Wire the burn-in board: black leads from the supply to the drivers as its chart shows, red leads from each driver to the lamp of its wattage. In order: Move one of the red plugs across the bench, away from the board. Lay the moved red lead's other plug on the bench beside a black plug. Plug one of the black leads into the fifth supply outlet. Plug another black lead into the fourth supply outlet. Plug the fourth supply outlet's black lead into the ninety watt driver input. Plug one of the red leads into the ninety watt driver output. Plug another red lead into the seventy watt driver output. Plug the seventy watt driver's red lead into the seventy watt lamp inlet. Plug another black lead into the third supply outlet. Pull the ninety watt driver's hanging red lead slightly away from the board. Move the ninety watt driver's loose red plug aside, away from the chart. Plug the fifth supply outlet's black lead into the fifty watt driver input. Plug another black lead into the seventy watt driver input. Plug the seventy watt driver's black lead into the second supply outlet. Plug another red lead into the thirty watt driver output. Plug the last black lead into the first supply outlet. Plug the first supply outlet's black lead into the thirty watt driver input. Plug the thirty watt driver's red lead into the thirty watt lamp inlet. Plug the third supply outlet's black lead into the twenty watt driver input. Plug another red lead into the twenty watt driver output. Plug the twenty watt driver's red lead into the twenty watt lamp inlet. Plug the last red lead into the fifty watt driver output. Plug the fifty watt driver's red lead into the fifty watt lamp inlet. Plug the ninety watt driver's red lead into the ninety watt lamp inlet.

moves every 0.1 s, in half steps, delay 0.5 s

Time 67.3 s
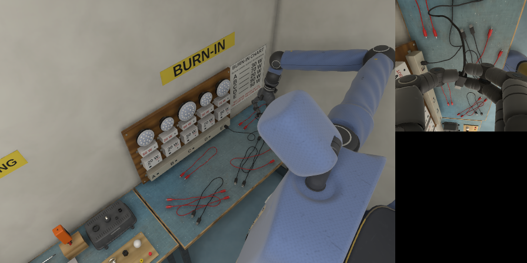C546 R562790553480598496552507415009t500484659i515515658m485516661e667674503

R396522472501550501500e409502545
R403534471501546501500
R415542470501542501500
R432556473501540501500
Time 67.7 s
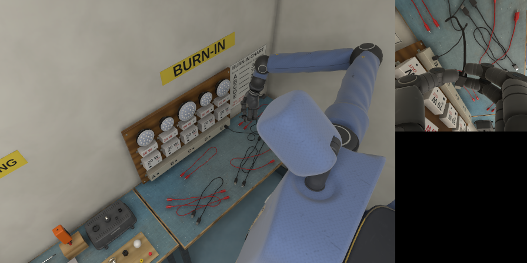C546 R541791549480598503519507402008t500484659i515515658m485516661e655675510

R444566477501538501500
R460580478501536501500
R473592482501534501500
R479600485501532501500e439544511
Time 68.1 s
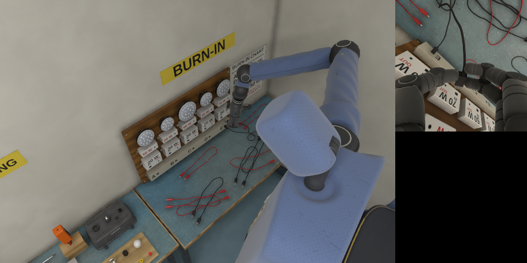C546 R518799543482598511482508402008t500484659i515514658m485516661e636676519

R479598490501530501500e438542510
R475584500501524501500
R475570509501518501500
R472544520501510501500
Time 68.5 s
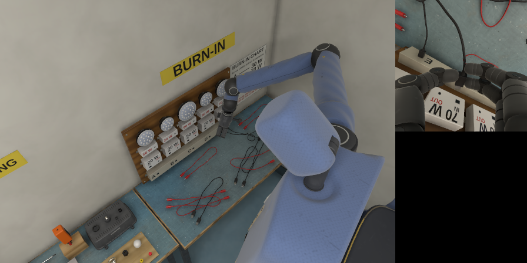C546 R511815540485598515460508409008t500484659i515514658m485516661e621683524

R474522525
R479506522
R487500513t500513492i500494497m500485493
R494498506t500510494i500496498m500487494
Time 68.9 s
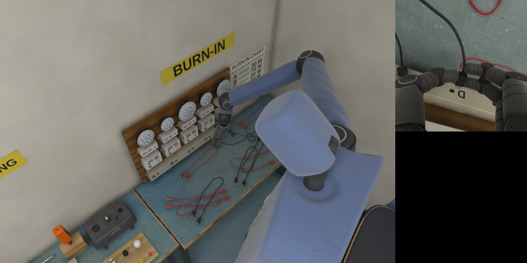C546 R505834540488598517444508418008t500484659i515514658m485516661e608691525

hold
hold
R500496497500502500500
hold
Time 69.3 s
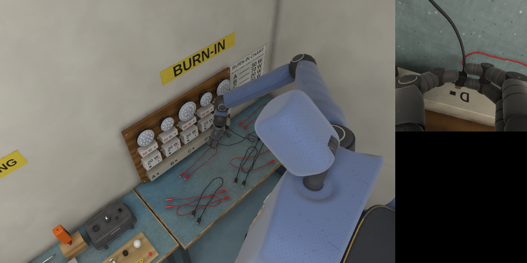C546 R501837545488598518442508419008t500484659i515514658m485516661e603694526

hold
hold
R499496507497500500500
R495496514492500500500
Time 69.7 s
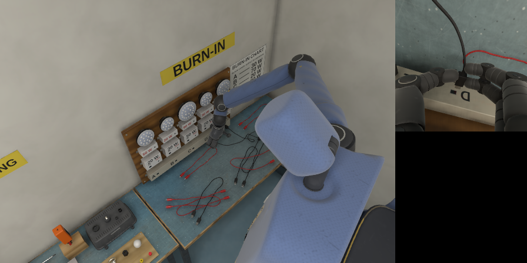C546 R501837546488598518442508419009t500484659i515515658m485516661e603694526

R492496517
R489496512
R490496507
R492498506
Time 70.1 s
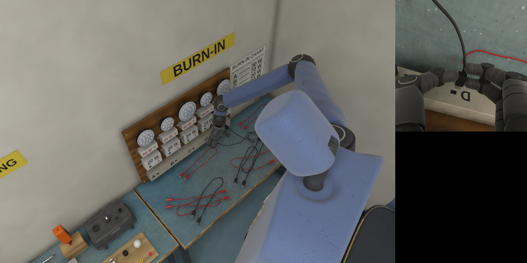C546 R500837547488598516442507419009t500484659i515515658m485516661e602694526

R494498506
R496498504e487496502
R496496504e487496502
R494496503t500511494e489502500
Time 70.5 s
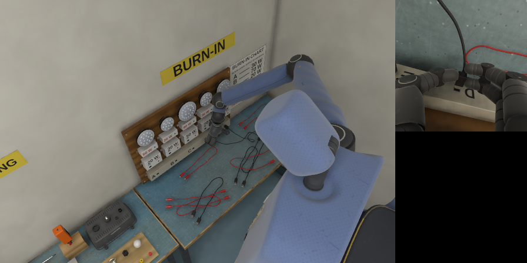C546 R499837549488598514442504419009t500484659i515515658m485516661e600694526

R496498501t500512493i500494497m500486493
Rt500514492i500493497m500485493
Rt500514491i500492496m500484492
hold
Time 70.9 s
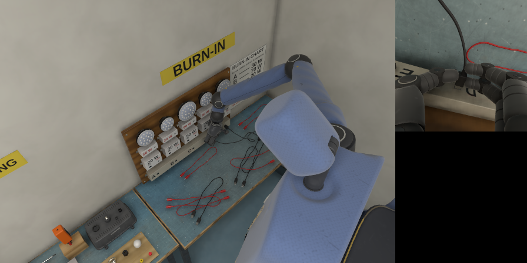C546 R497838551488598514442505419009t500484659i515515658m485516661e599693526

hold
R496496501
R493496504
R490496507
R489496509
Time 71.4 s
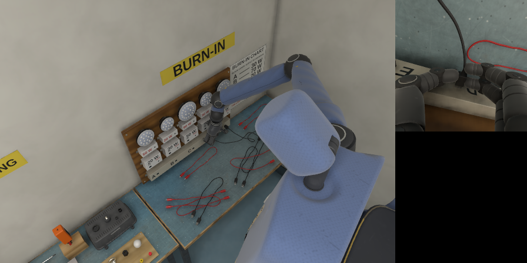C546 R497838551488598514442505419009t500485659i515515658m485516661e598694526

R487496510
R486496512
hold
hold
R494496503
